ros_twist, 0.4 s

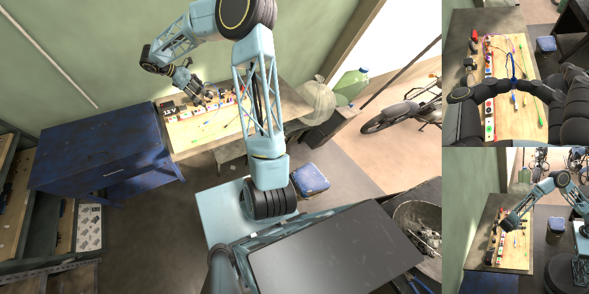R 696 42 313, -8 -74 -67, -99 12 0, 5, tips 0 -18 156, 30 93 177, 0 10 160, -30 93 177. Camera 4 181 849, 48 -17 -86, -33 -94 0

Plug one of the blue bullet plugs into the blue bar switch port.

twist: {linear: {x: 0.069, y: -0.170, z: -0.194}, angular: {x: -0.15, y: 0.03, z: 0.06}}
gripper: {position: 0.000}
thumb: {thumb_x: 0.000, thumb_y: 0.000, thumb_z: 0.000}
index: {index_x: 0.000, index_y: 0.000, index_z: 0.000}
middle: {middle_x: 0.000, middle_y: 0.000, middle_z: 0.000}
ring: {ring_x: 0.000, ring_y: 0.000, ring_z: 0.000}
